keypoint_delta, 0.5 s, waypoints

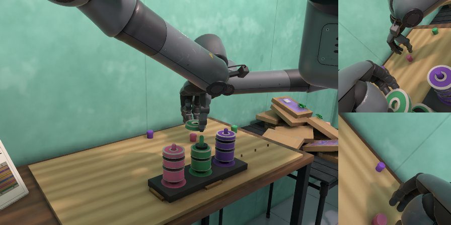R 94 365 1009, 0 100 1, -79 0 61, 38, tips 17 20 123, 26 74 125, 6 74 124, -13 40 67. L 77 270 757, 0 100 0, 24 0 -97, 49, tips 17 -15 124, 26 -79 125, 6 -81 124, -13 -42 57. Camera 447, 0 31 95, 100 0 0

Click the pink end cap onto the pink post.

R499504500497500502505500497t500500500i500499499m500500500r500500500 L516518486496500514503500485t501488498i499507499m500508499r500500500
